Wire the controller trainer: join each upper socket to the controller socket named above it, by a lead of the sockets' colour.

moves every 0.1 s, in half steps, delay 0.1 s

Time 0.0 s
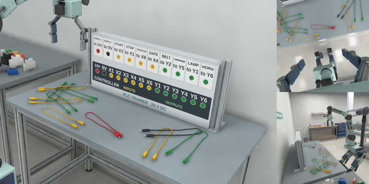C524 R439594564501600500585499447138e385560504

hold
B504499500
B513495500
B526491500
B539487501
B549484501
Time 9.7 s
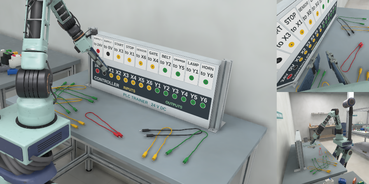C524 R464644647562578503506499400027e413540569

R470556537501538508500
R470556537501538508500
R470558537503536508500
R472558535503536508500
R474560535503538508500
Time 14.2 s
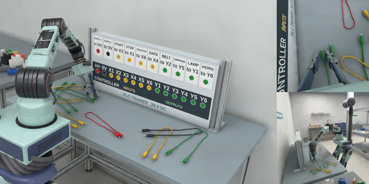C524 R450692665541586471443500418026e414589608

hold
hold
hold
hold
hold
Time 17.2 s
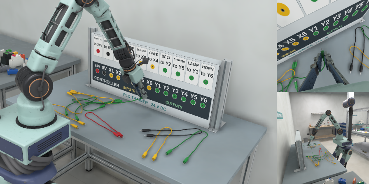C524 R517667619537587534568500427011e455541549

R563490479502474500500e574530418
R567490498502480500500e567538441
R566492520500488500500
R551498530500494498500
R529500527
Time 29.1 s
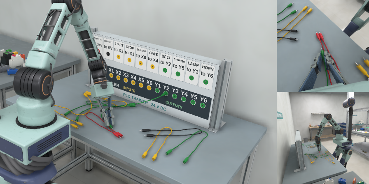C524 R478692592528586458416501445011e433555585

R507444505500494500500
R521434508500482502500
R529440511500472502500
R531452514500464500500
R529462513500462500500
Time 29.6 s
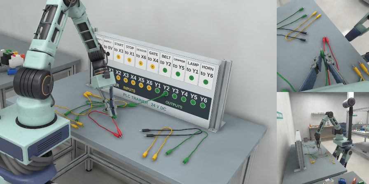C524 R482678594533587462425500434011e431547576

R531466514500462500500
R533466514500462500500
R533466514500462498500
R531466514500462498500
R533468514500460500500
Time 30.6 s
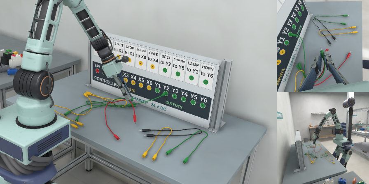C524 R499660602550586494488500401011e430535556

R535466514500460500500
R535468514500460500500
R535468514500460500500
R537468514500460500500
R535468514500462500500
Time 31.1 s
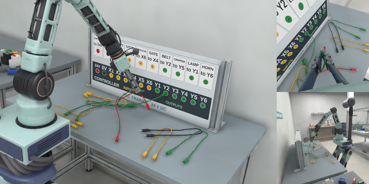C524 R509651606549586513525500403011e431532547

R536468516500462500500
R536466516500460498500
R536468516500458498500
R538468518500458500500
R540470521500458500500
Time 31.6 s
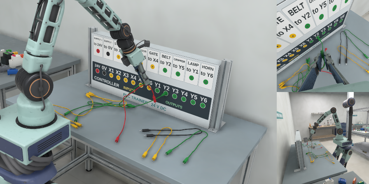C524 R518642610542586529557500418011e437531539

R539472525500460500500e554512472
R545474533502464498500e560520483
R551480546502476500500e562526503
R545488549500486500500
R532494540
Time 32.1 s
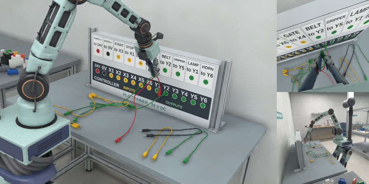C524 R530635618530586541580500440011e452536535

R517498524
R507498509
R502500502
hold
R500500500
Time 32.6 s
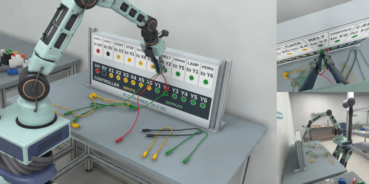C524 R535634624529586541582500442011e457539538

hold
hold
hold
hold
hold
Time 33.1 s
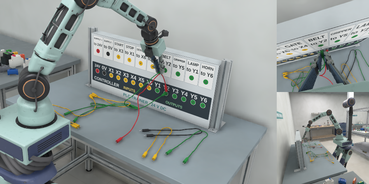C524 R535634624529586541582500442011e457539538

hold
R502502500
R502502502
R504502504
R505500507
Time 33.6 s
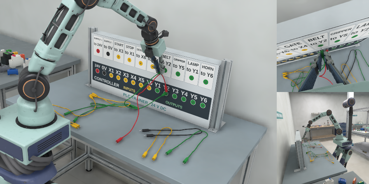C524 R535635624529586541582500442011e457539539

R507500509
R507498511
R505498511
R505500509
R505500509
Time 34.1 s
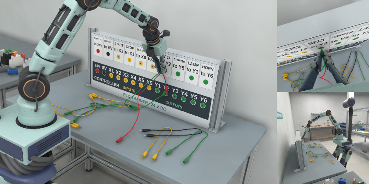C524 R537635626530586541582500442011e459540540

R505500507
R503500506
hold
hold
hold
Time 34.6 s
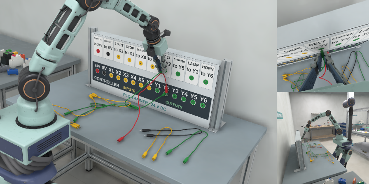C524 R537635627529586541582500442011e459541541

hold
hold
hold
R505500509
R509500513
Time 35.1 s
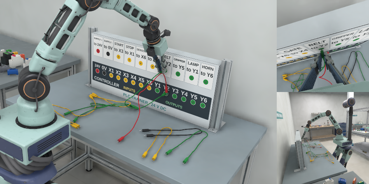C524 R537635627529586541582499442011e459541541

R510500517
R512500517
R512500519
R512500519
R510500517502498498500
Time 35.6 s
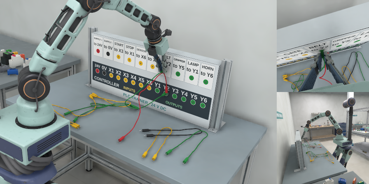C524 R538635629529587540582500442011e461542542

R508500515
R505500509
R502500504
R500500504502500500500
hold
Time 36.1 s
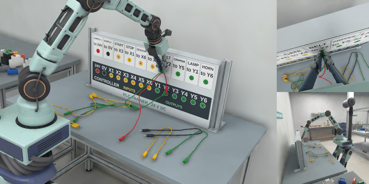C524 R538635629529587540582499443011e461542542

hold
hold
hold
R500500504502498500516
hold
hold
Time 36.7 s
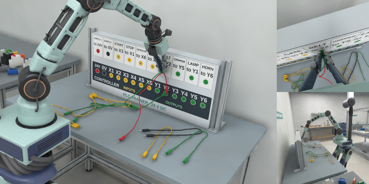C524 R538635629528587541582500443014e461542542

hold
hold
hold
hold
hold
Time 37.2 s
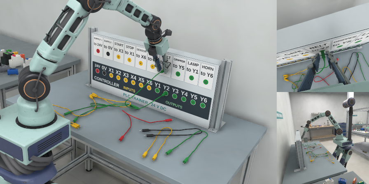C524 R538635629528587541582501443027e461542542

hold
hold
hold
hold
hold
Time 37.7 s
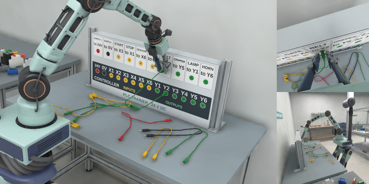C524 R538635629528587541582501443027e461542542

hold
hold
hold
hold
hold
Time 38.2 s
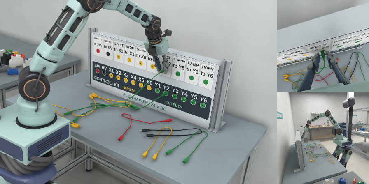C524 R538635629528587541582501443027e461542542

hold
hold
R500496498
R495482491
R484464484
R462448484498504500500
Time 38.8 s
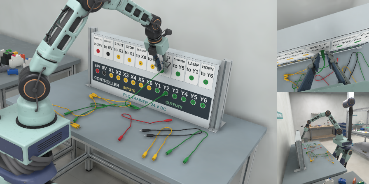C524 R538633628528587541582501443027e460541541

R439446491498506502500
R420474513496508502500
R412510530496510504500
R413542540496510504500
R421560537496510504500
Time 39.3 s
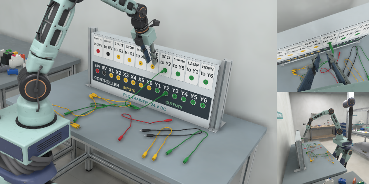C524 R521625629530588538579500438027e446535540

R437576527496510504500
R452588519496510504500
R463598510496510504500
R471602505496508504500
R480592500498506502500
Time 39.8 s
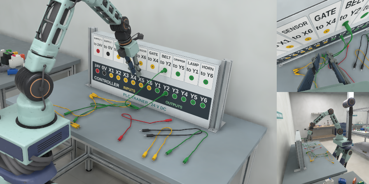C524 R505646636530590531573500431027e444537551

R486574498
R488554497
R492534499
R496516500
R498506500
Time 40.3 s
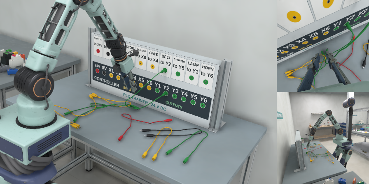C524 R501665636530591530571499429027e446541560

hold
hold
hold
R496502479
R495506457
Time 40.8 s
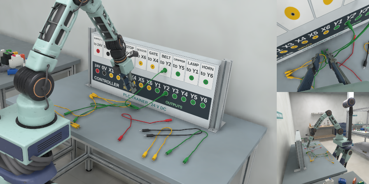C524 R501665636530591530571500429027e446542560

R496512431500504500500
R500520413502508500500
R511524407502514498500
R525528404502516498500
R542530414502518498500
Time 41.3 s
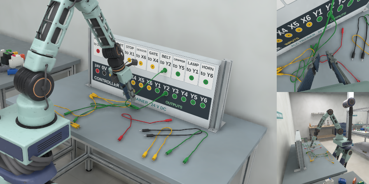C524 R502670615533590529566500424027e443538555

R558532418500518498500
R567534427500518496500
R574532436500518496500
R582530451500518496500
R590526466500518496500
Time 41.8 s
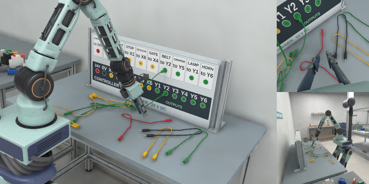C524 R519679595540589524552500415027e450541555

R591514498502518496500
R585498532502518496500
R574486559500518496500
R560484575500514498500
R545502567500508498500
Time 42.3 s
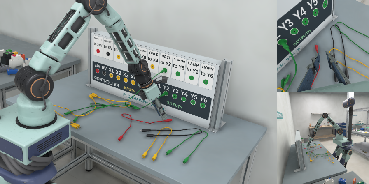C524 R541680601545587519538500407027e461549560

R535524548500504498500
R521532525
R511528511
R504516502
hold
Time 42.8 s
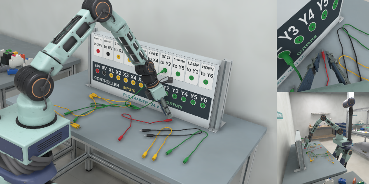C524 R548686610546587517535500406027e465558569

R500500500
hold
hold
R502514500500502498500
R502526502
R502528504500502500500
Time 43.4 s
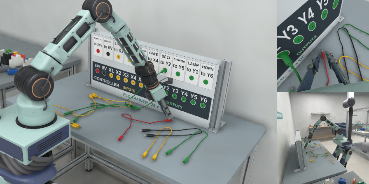C524 R548687610547587517535500406027e465559570

R502520500
R500516498
R500510500
hold
hold
